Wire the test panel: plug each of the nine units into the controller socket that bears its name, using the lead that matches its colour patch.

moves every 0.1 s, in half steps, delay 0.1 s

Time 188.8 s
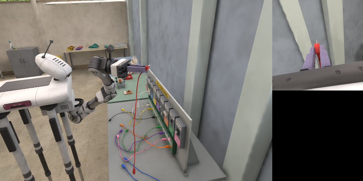C525 R505550411594500465465500406013e448614496

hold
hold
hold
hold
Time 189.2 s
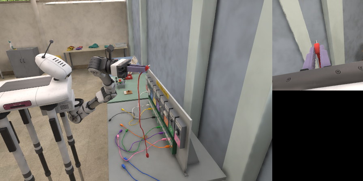C525 R505550411594500465465500406013e448614496

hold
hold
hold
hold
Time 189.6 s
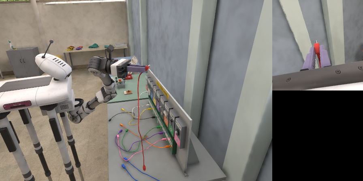C525 R505550411594500465465500406013e448614496

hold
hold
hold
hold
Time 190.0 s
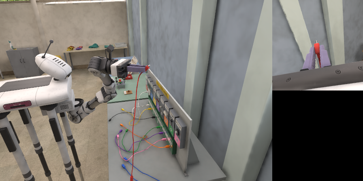C525 R505550411594500465465500406013e448614496

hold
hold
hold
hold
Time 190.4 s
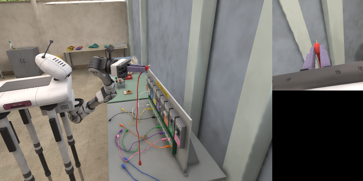C525 R505550411594500465465500406013e448614496

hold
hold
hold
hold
